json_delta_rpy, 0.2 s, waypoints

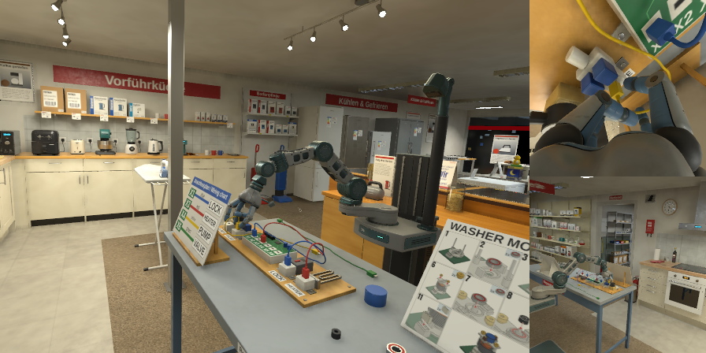R 784 -148 73, 44 1 -90, 90 3 44, 14, tips 0 29 119, 26 0 157, 0 62 158, -27 0 157. Base. Camera 1295 1003 467, -47 -87 -15, -88 47 5

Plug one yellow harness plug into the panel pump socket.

{"arm": {"position": {"x": 0.4, "y": -0.7, "z": -7.9}, "rotation": {"roll": 0.0, "pitch": 1.3, "yaw": 0.0}, "grip": 0.09, "thumb": {"thumb_x": 0.0, "thumb_y": -0.5, "thumb_z": 2.1}, "index": {"index_x": 0.2, "index_y": 0.0, "index_z": -0.4}, "middle": {"middle_x": 0.0, "middle_y": 0.4, "middle_z": 0.0}, "ring": {"ring_x": 0.3, "ring_y": 0.0, "ring_z": -0.6}}}
